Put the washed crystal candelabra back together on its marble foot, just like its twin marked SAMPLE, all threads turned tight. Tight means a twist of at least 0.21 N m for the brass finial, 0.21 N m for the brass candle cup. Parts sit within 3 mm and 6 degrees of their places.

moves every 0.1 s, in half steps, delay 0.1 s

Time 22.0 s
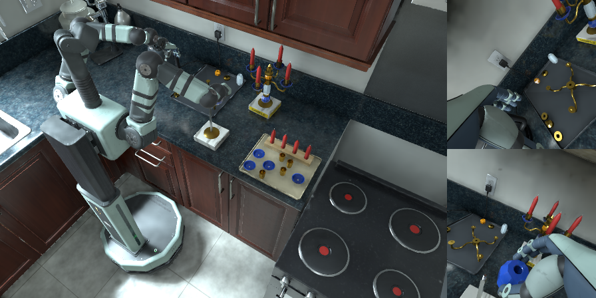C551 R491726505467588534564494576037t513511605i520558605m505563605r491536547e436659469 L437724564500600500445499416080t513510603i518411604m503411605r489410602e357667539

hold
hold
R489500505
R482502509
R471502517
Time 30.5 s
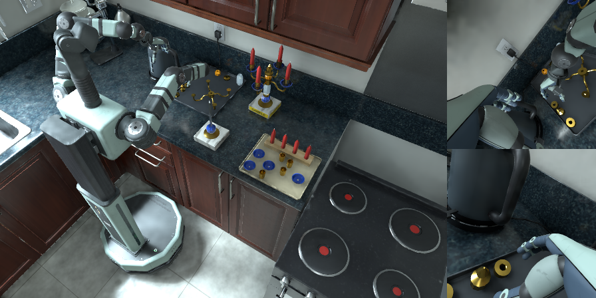C551 R448786604459591502506500600063t513501605i520577606m505576605r491534555e445713520 L422724573500600500445500416080t513510603i518411604m503411605r489410602e342665547

Rt500490499i495510499m499465469
Rt500491499i495507498m500474462
hold
Ri498502499
hold
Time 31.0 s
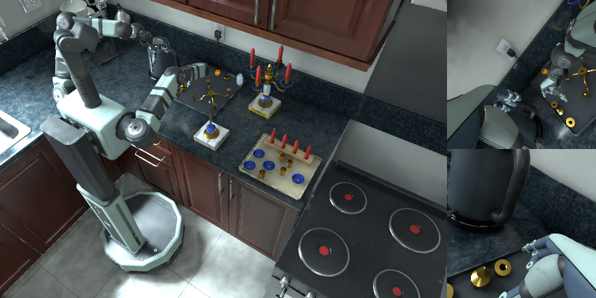C551 R448786604459591502506500600060t513490603i513587605m505537564r491534555e445713520 L422724573500600500445500416080t513510603i518411604m503411605r489410602e342665547

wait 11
R498500499t500506502i500498501
R497502501t500510501i500494501
R496504502t500512501i500491501
R498504503t500512500i500490500
R497504505t500510500i500490500
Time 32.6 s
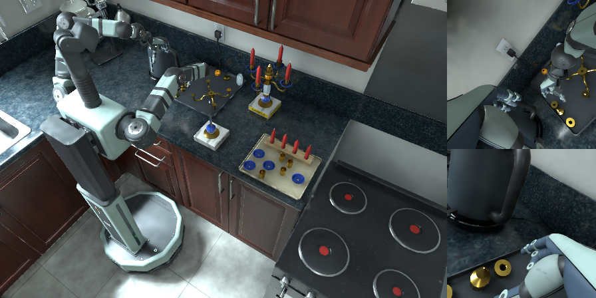C551 R448786605459591502506500600045t513501605i513579606m505537563r491534555e445715521 L422724573500600500445500416080t513510603i518411604m503411605r489410602e342665547

R495506504t500510500i500490500
R495506504t500505500i500495500
R495506504t500503500i500497500
R497506505t500502500i500497500
R498506503t500499500i500499500
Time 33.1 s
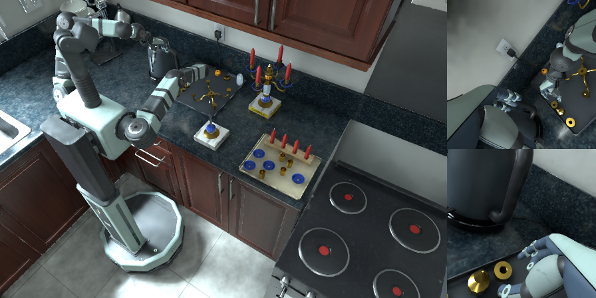C551 R447788606459591502506500600029t513511605i513569606m505537563r491534555e445718521 L422724573500600500445500416080t513510603i518411604m503411605r489410602e342665547

R498504503t500504499i500495499m501500499r500500499
R495506504t500501500i500498500r501500500
R495506504t500502500i500498500
R493508503i500501500
R487514501
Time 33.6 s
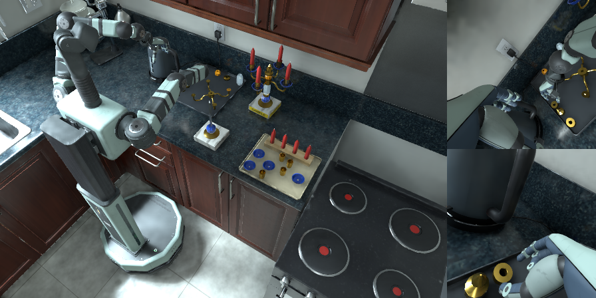C551 R447790608459591502506500600025t513513605i513565605m506537562r492534555e446722521 L422724573500600500445500416080t513510603i518411604m503411605r489410602e342665547

R483518500r499500500
R484516499
R488510496
R492504497
hold
